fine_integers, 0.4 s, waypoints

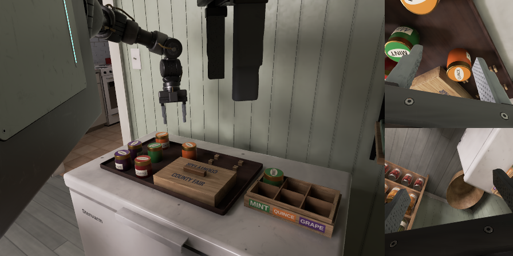R 316 -16 418, 0 0 -100, 0 100 0, 110. L 277 689 142, 1 -21 -98, 100 4 0, 67. Camera 250 -279 459, 9 93 -34, 99 -11 -4
31639,-1627,41809,-20,-31414,-5,11000,27653,68919,14213,20589,21526,-2215,6739

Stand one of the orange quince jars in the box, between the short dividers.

31651,-1652,41805,-42,-31414,-1,11000,21884,76283,13377,20613,21561,-2197,6739
